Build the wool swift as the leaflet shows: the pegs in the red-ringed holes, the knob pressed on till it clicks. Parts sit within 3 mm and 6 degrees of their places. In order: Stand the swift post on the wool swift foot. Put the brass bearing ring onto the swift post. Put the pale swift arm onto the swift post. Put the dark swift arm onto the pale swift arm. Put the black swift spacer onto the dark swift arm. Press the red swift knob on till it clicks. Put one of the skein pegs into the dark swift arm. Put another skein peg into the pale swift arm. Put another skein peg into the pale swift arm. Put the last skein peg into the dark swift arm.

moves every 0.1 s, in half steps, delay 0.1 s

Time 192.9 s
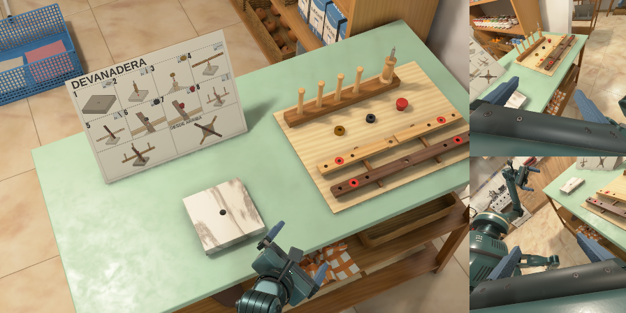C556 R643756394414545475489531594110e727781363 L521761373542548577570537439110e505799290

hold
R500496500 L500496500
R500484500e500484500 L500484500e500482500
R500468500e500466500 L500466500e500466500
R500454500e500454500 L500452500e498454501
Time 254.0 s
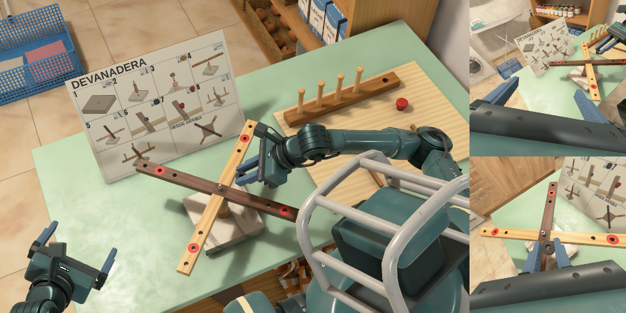C556 R487774421426567505507501600025e597766433 L417738368511548587588537469110e432776284

R457500496
R448500494
R455506496
R470514496
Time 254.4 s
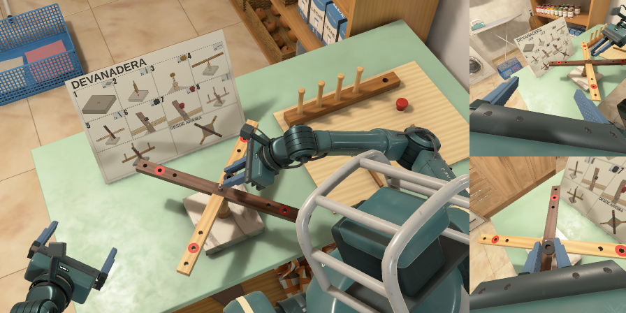C556 R479774420426568504507501600025e588765432 L417738368511548587588537469110e432776284

R487518498
R496516499
R500514500
R500512500
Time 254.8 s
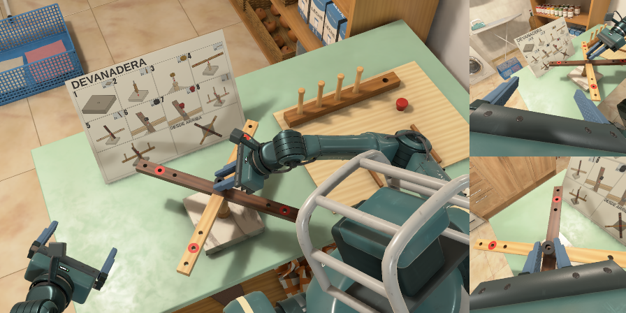C556 R475778419426567505507501600025e585767431 L417738368511548587588537469110e432776284

hold
R500502500
hold
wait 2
R499500498501500498500
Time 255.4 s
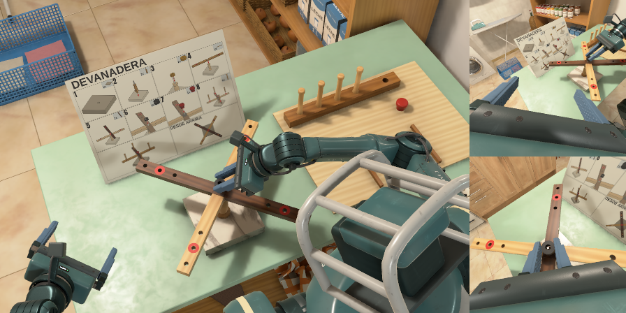C556 R475779420426567505507501600025e585768431 L417738368511548587588537469110e432776284

R499502498
R499508498
R500510500
R500510500
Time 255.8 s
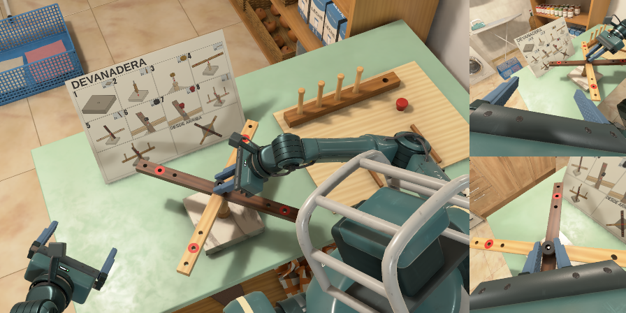C556 R475780419427568505507500600025e585767431 L416738368511548587588537469110e432776284

R500510500
R500510500
R501510502
R502510499
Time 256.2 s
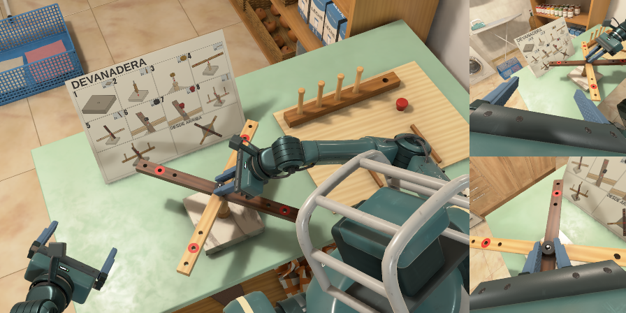C556 R475782419427568505507500600025e585769430 L417738368511548587588537469110e432776284

R502508499
R500504500
hold
hold
R500504500500500500514
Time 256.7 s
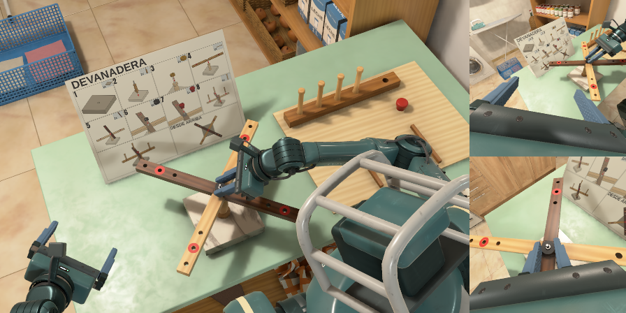C556 R475783419427568505507500600025e586770430 L417738368511548587588537469110e432776284

hold
hold
hold
hold
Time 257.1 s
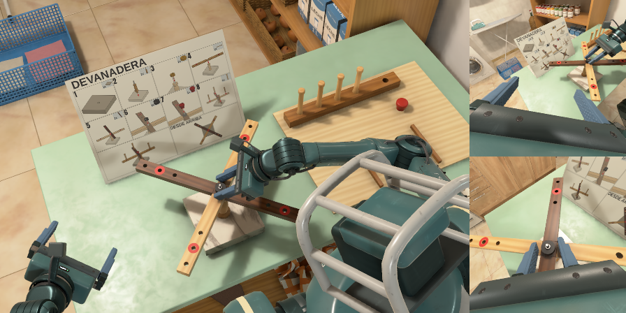C556 R475784419427568505507500600039e586770430 L417738368511548587588537469110e432776284

hold
R506484500
R515464502500502500500
R534448511500506500500
R554450522500510500503
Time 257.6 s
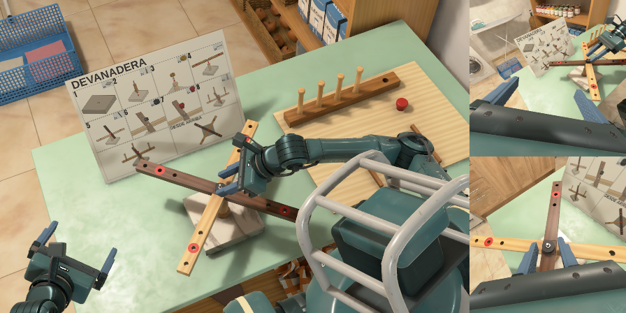C556 R477779420427568506508501600039e587768431 L416738368511548587588537469110e432776284

R571478538500514500500
R584508553501520502500
R588524560501524502500
R588528560500524500500
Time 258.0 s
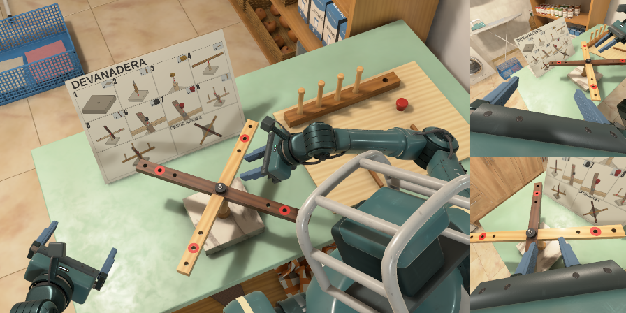C556 R494776429428567515521500598042e600767433 L416738368511548587588537469110e432776284

R588526560502522499500
R588526560502522501504
R590524560501524502500e590496474
R590524560500524500500
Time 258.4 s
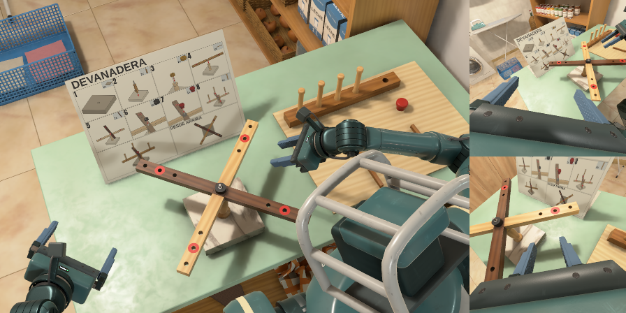C556 R513782443431566528538500593046e620769429 L417738368511548587588537469110e432776284

R588526560500524500500
R588526560500524500503
R589524558502522501500
R589524558502522501500
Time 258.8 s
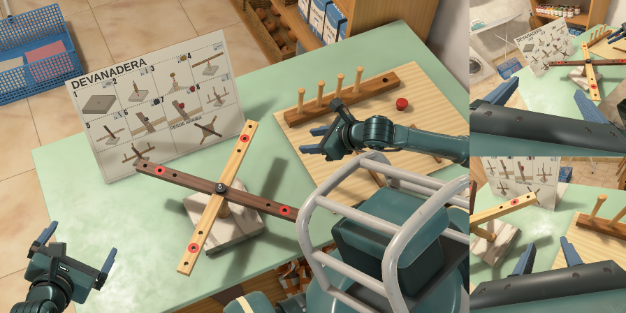C556 R532787456437566540553500585049e638767422 L417738368511548587588537469110e432776284

R590526560500524500500
R588524560500524500503
R590526560501524502500
R592524559502524501500e543472467
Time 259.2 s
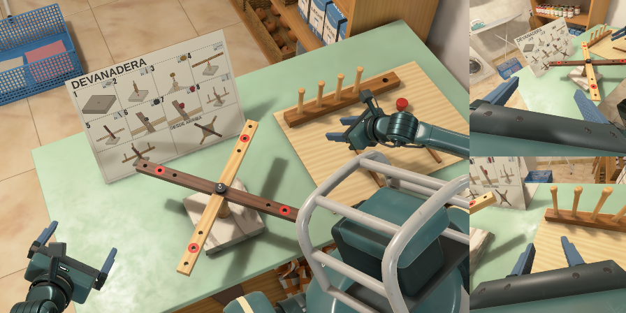C556 R551793469444565551567500574052e651764414 L416738368511548587588537469110e432776284

R590524560502524499500e534470474
R590524560500524500503e528478475
R591526557501522502500
R591524557502524501500
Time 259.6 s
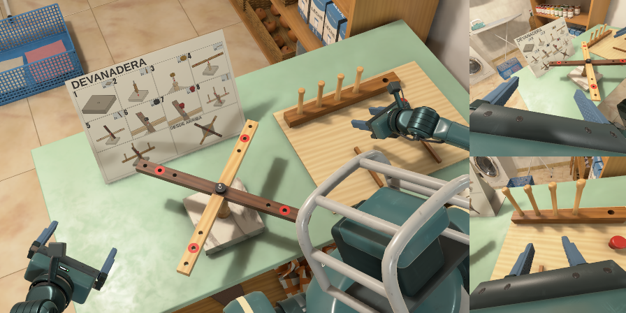C556 R571798482453565560579500561055e659758407 L416738368511548587588537469110e432776284

R592524559502524501500
R590524560500524500503
R587524556500522500500
R583520551502522501500
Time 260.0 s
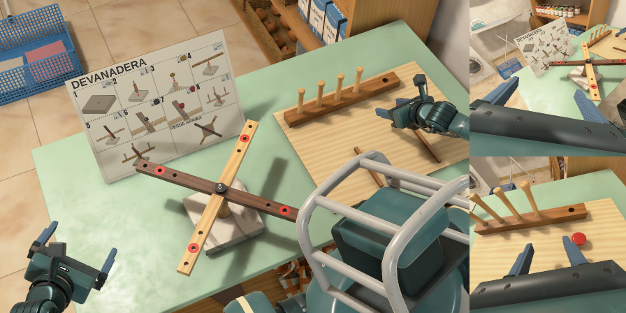C556 R590804495464564568589501546058e662756404 L417738368511548587588537469110e432776284

R565516540502518501500
R545512527500512500500
R521506515
hold
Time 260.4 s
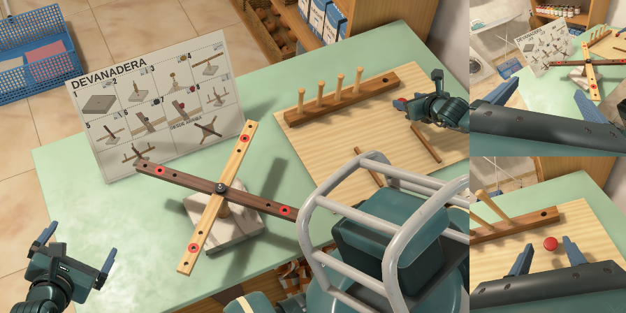C556 R603807503472563572593501536058e662756403 L417738368511548587588537469110e432776284

R500500500
hold
R500502500500500500497
R498516507
R494532514500500500497
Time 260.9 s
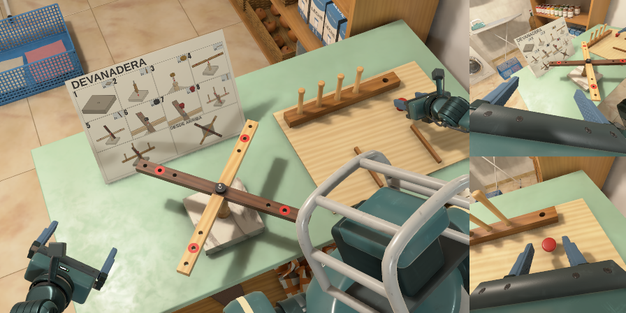C556 R603807503472563572593501536055e662756403 L417738368511548587588537469110e432776284

R492540517
R492538517
R495524510
hold
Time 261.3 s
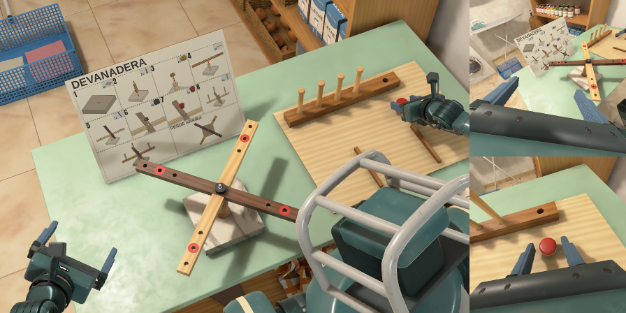C556 R602815507472563572593501536052e658762406 L417738368511548587588537469110e432776284

hold
R502498499502500499460
R500500500502500499460
R500500500500500500460
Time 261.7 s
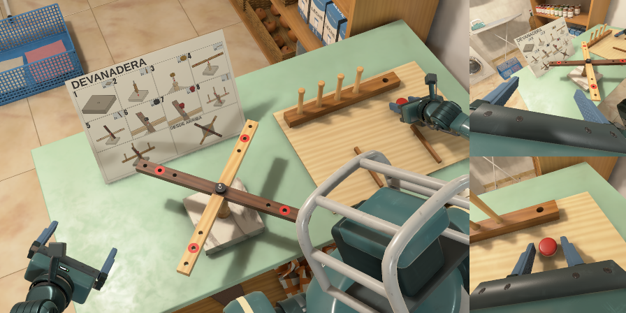C556 R602816507472563572593501536046e658762406 L417738368511548587588537469110e432776284

R500500500500500500463
hold
hold
hold
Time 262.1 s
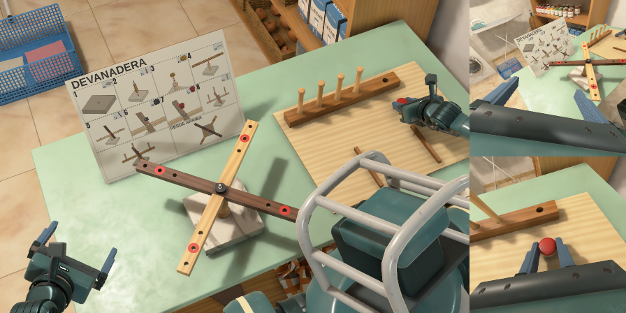C556 R602816507472563573593501536032e658763406 L417738368511548587588537469110e432776284

hold
R500492500
R498484501
R495470497
R490458493500498500500
R462454477500490500500e508474500
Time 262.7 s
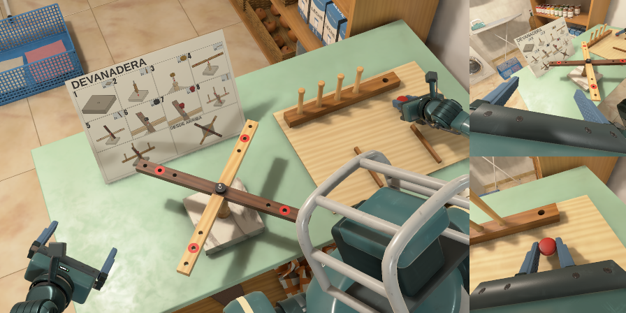C556 R601813507472563572593501536032e659761406 L417738368511548587588537469110e432776284

R434456459498484501500e506478500
R419462448498480501500
R411466444500478500500
R411468442500476500500
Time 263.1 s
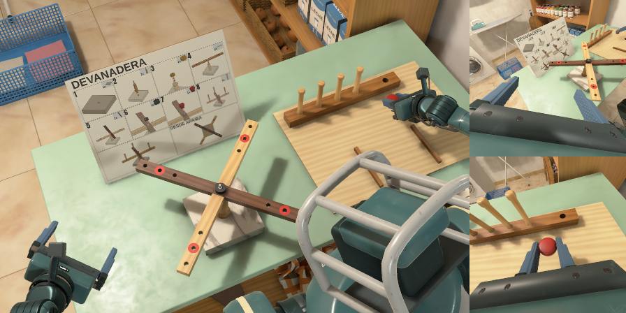C556 R591804500466563570590501543032e660757406 L416738368511548587588537469110e432776284

R411466442500476500500
R411466442500478500500
R411468442500478500500
R413468444501478502500
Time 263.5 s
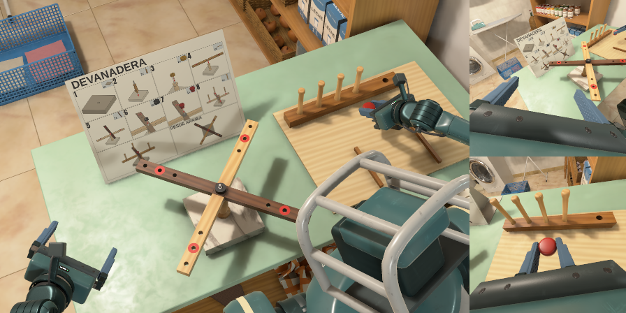C556 R570795486453563562580500560032e657759408 L417738368511548587588537469110e432776284

R413468444499478502500
R413468442498478501500e465510531
R410466440500476500500e458510535
R411468442500476500500e452512537
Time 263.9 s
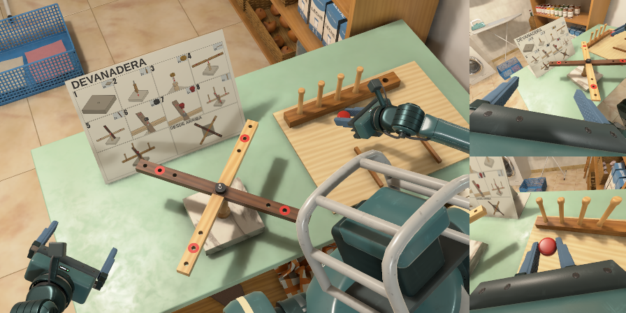C556 R551788473443563553569501572032e651762414 L417738368511548587588537469110e432776284

R413468444500478500500
R413468442500478500500
R415468441500478500500
R412468440500478500500
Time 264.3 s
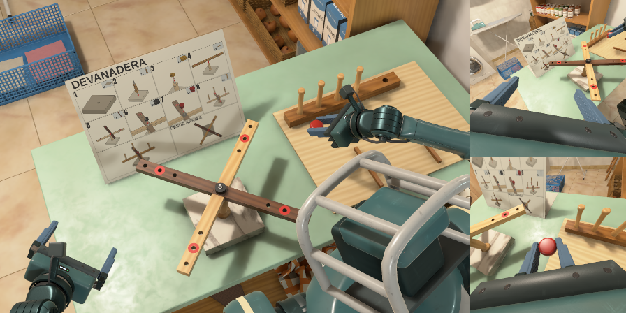C556 R532781460435563543556500583032e639765422 L417738368511548587588537469110e432776284

R412470440500478500500
R412474440501476502500e423498530
R413478442501476502500e422494526
R412480440500478500500
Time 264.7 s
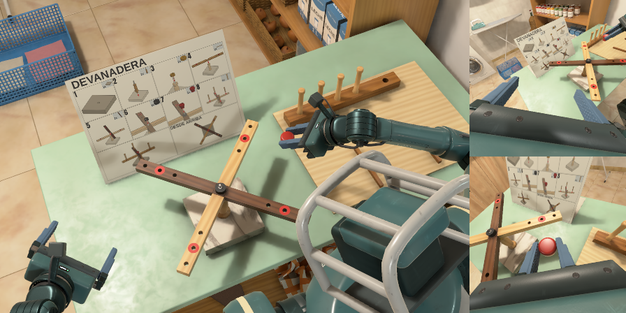C556 R513774447429563532541500591032e623766429 L416738368511548587588537469110e432776284

R410484439500478500500
R412492440500476500500
R411496438501476502500
R415504441501478502500
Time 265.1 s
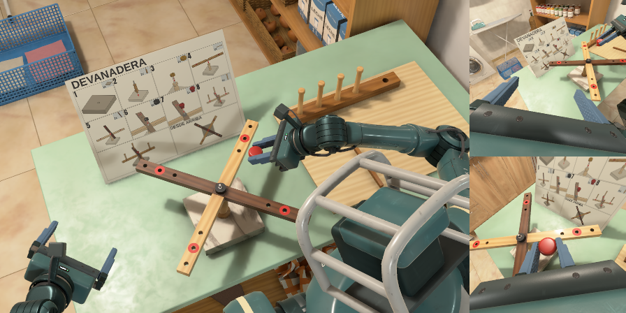C556 R493771433424563519524500597032e604765433 L416738368511548587588537469110e432776284

R420512446500480500500
R438514457500484500500
R458510470501488502500
R482506487
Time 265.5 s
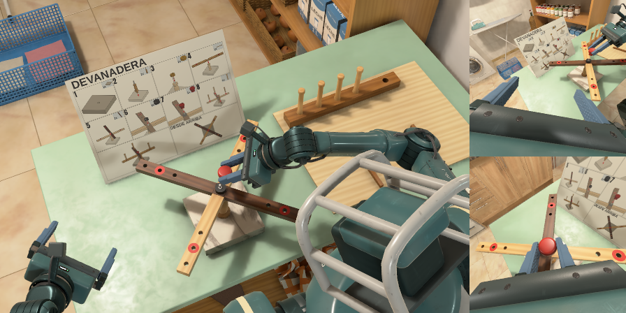C556 R477773421422563507510500600032e589766432 L416738368511548587588537469110e432776284

R495502495
hold
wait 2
R502500501
R504500501499500498500
